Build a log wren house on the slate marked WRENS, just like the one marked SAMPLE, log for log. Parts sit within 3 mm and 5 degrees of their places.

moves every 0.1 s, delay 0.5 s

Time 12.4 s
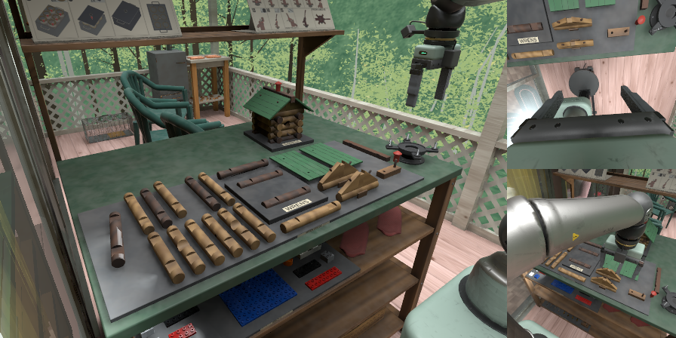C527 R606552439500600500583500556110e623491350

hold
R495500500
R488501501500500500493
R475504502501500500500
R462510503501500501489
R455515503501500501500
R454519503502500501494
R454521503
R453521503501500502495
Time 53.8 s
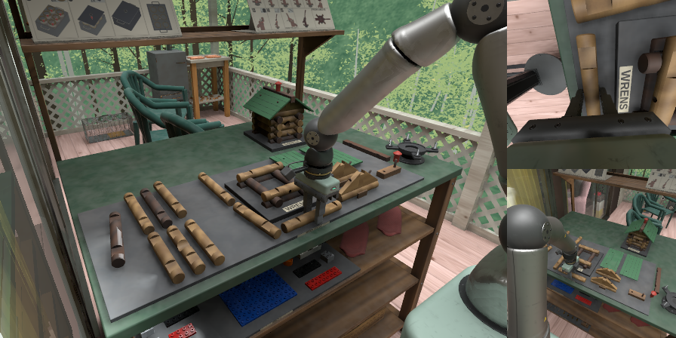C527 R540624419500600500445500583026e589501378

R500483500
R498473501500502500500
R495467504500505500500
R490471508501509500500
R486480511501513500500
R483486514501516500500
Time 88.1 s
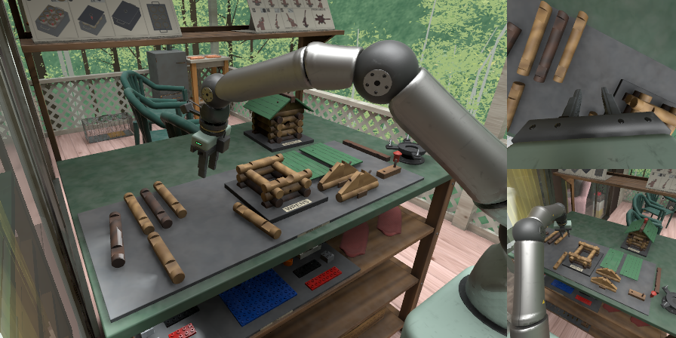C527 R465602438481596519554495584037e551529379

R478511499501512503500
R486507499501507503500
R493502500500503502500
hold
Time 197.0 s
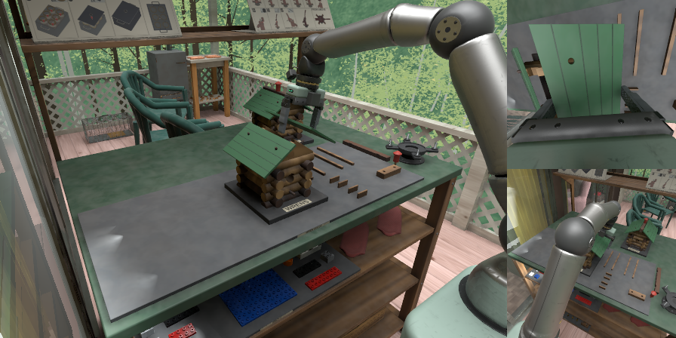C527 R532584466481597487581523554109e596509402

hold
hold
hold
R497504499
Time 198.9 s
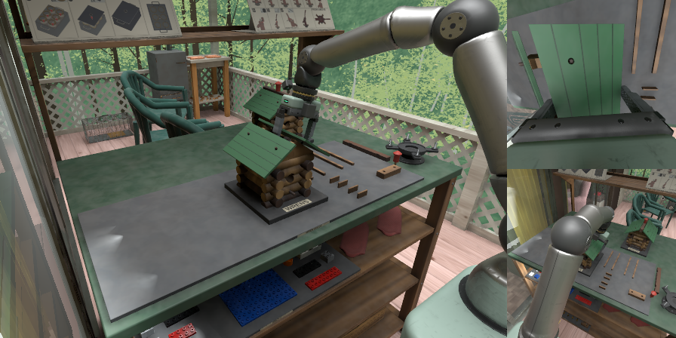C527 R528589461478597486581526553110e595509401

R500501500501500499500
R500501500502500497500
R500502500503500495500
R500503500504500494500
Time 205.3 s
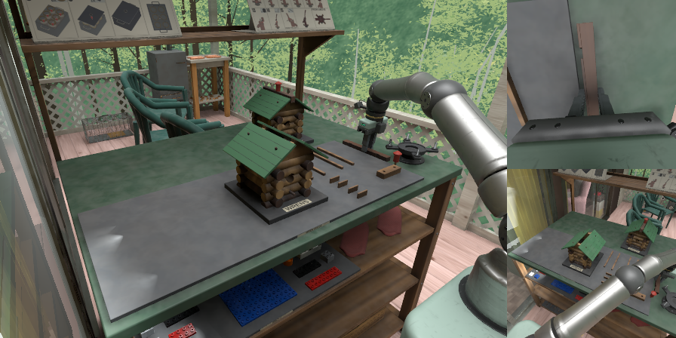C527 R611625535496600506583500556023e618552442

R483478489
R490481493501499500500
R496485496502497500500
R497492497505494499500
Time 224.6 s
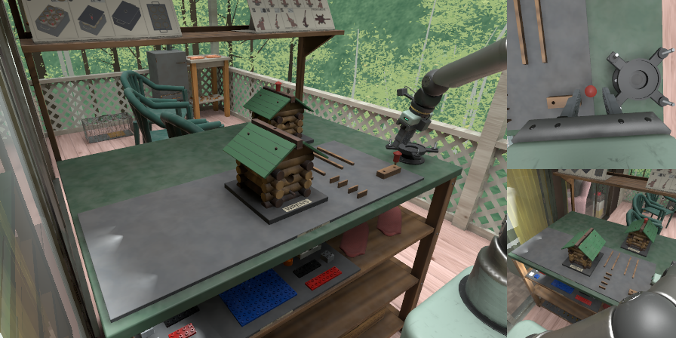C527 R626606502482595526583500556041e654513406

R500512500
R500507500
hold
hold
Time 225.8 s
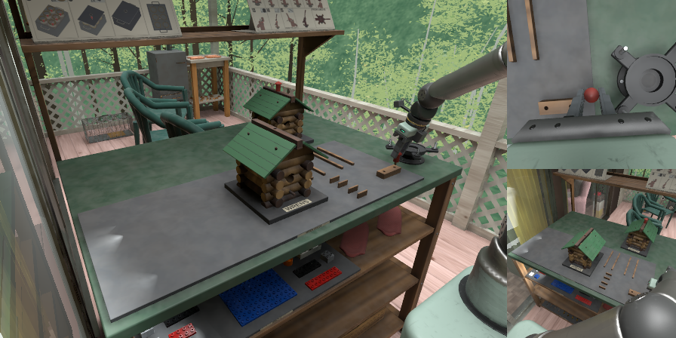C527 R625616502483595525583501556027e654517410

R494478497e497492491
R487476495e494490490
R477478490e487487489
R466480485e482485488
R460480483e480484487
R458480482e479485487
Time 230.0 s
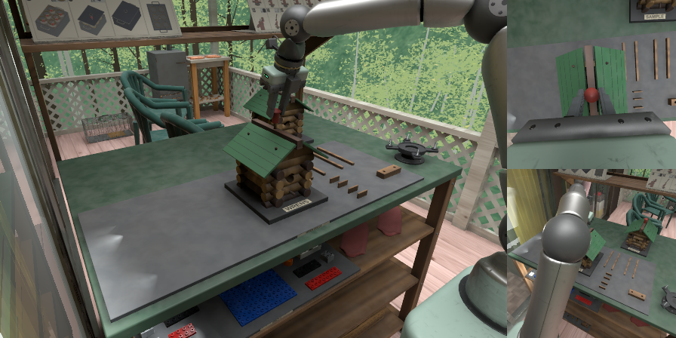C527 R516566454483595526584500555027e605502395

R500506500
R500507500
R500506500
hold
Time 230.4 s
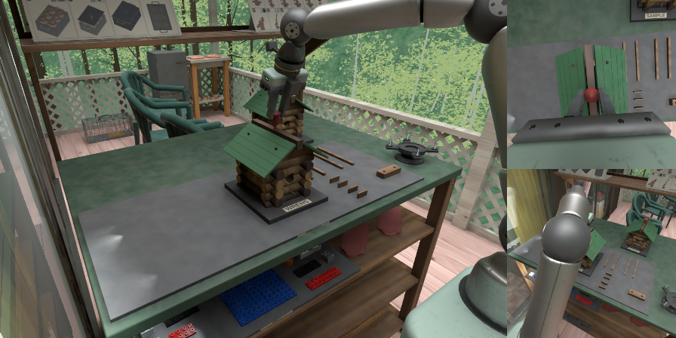C527 R516566454483595526584500555027e605502395

hold
R500500500
hold
R500500500500500500516
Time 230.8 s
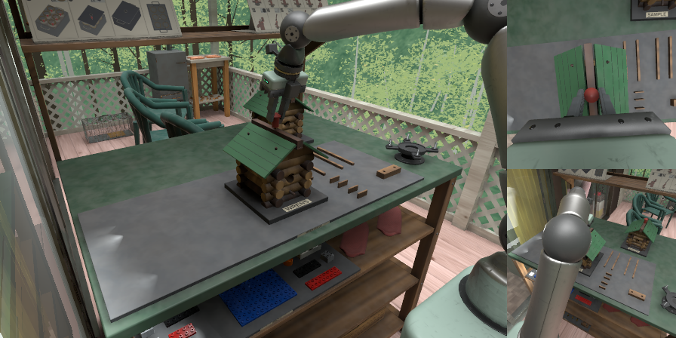C527 R516569454483595526584500555027e605503395

hold
hold
hold
hold
hold
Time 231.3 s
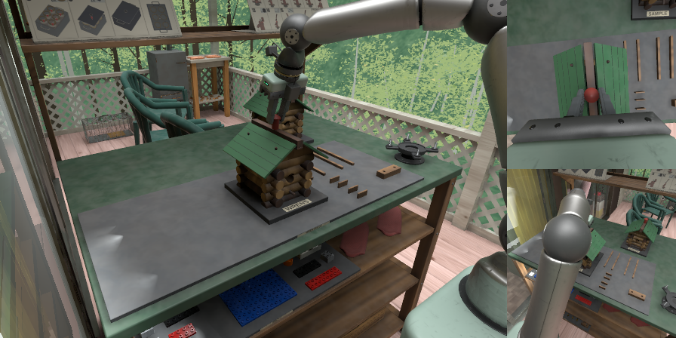C527 R516569454483595526584500555038e605503395

R500493500
R501485499
R503479495
R506479491500500500503
R512483482501500501500
R519490473502500501500
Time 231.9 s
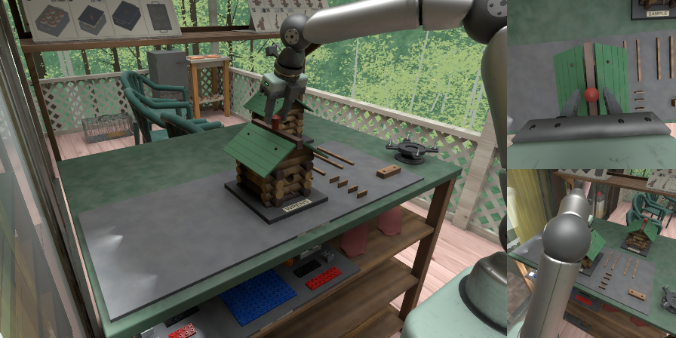C527 R516568454483595526584500555043e605503395

R523493465502500501500
R525495462502500501505
R526495462502500502500
R524496464502500502500
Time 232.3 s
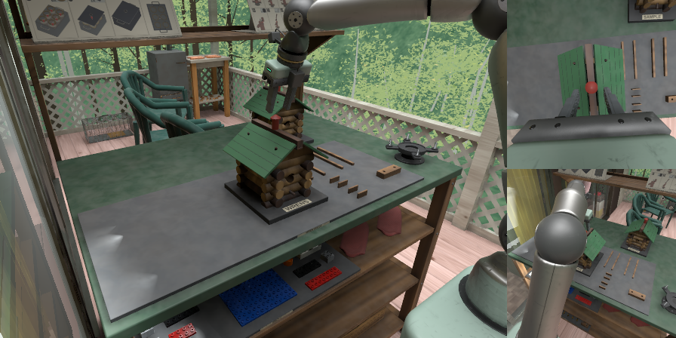C527 R520559448482595527584500555046e607499389

R518497473
R511498483501500500500
R505499493
hold
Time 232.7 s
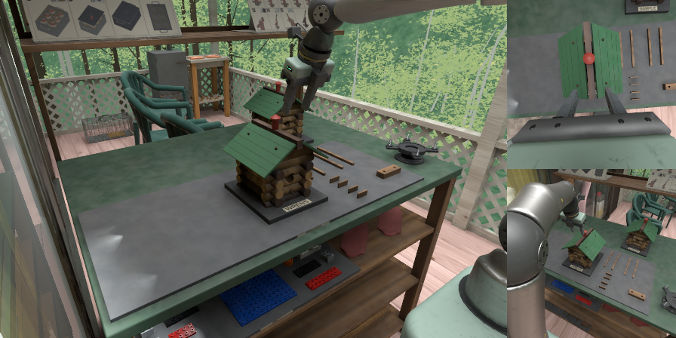C527 R530557433480593530583500555051e614492363

hold
R500500500
hold
hold
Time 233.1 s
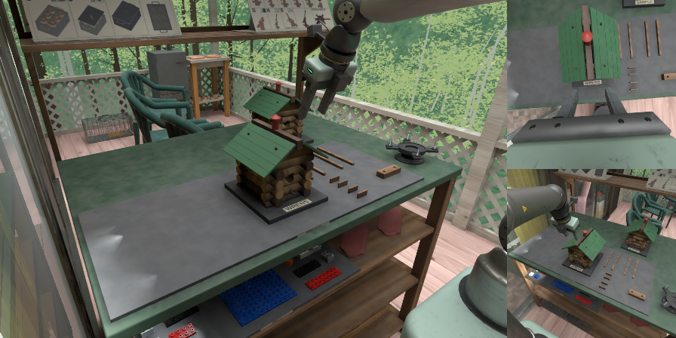C527 R535556425479592532583500555051e615491347

hold
hold
hold
hold
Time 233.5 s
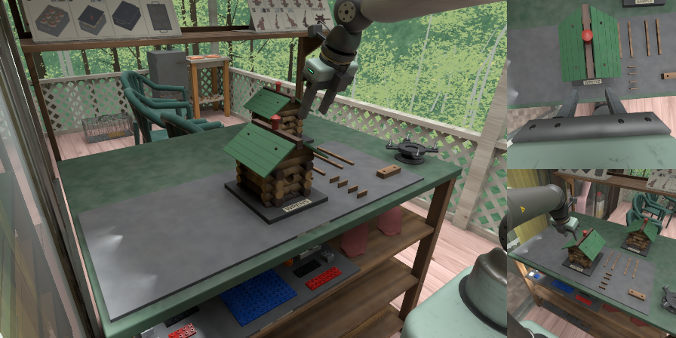C527 R535556425479593532583500555051e615491347

hold
hold
hold
hold
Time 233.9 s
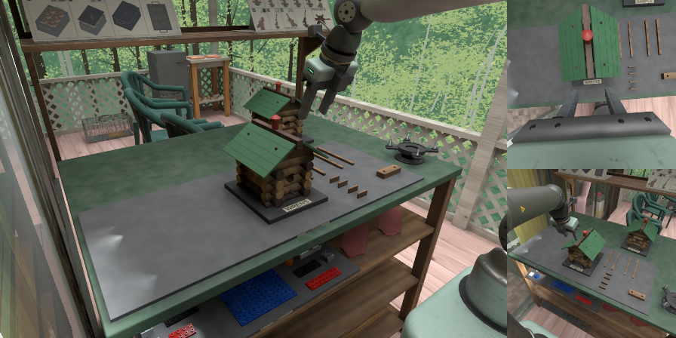C527 R535556425479593532583500555051e615491347

hold
hold
hold
hold
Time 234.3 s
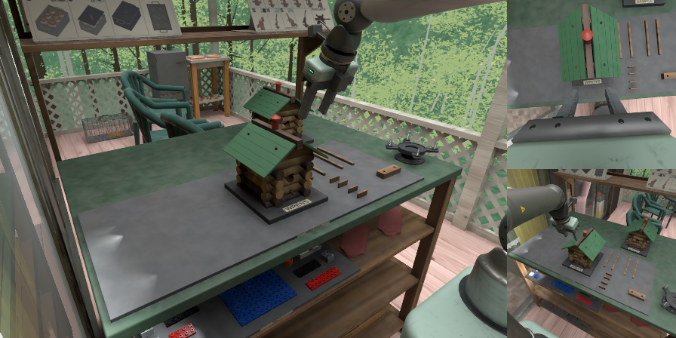C527 R535556425479593532583500555051e615491347

done
